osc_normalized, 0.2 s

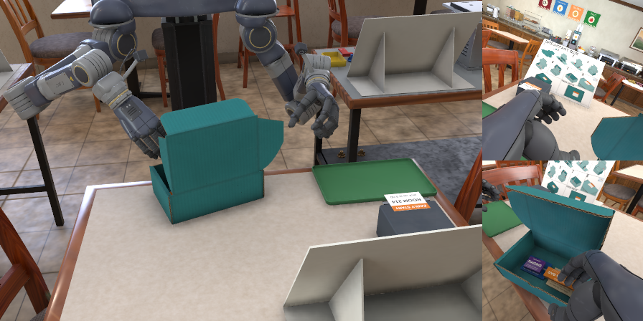R 469 -65 888, -31 40 -86, 89 45 -12, 37, tips 15 21 124, 21 72 125, 4 72 125, -12 73 121, -27 75 109. L 490 266 914, 59 -65 -47, -79 -58 -18, 58, tips 15 -10 124, 21 -83 126, 4 -83 125, -12 -84 122, -27 -86 109. Base. Camera 1527 30 1428, -86 7 -50, 10 99 -4

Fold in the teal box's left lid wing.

[-0.059, 0.123, -0.018, -0.178, -0.147, 0.012, 0.24, 0.000, 0.000, 0.000, 0.000, 0.000, 0.000, 0.000, 0.000, 0.000, 0.000, 0.000, 0.000, 0.000, 0.000, 0.000, 0.264, 0.091, 0.010, -0.043, -0.029, 0.026, -0.20, 0.000, 0.000, 0.000, 0.000, 0.000, 0.000, 0.000, 0.000, 0.000, 0.000, 0.000, 0.000, 0.000, 0.000, 0.000, 0.000, 0.000, 0.000]
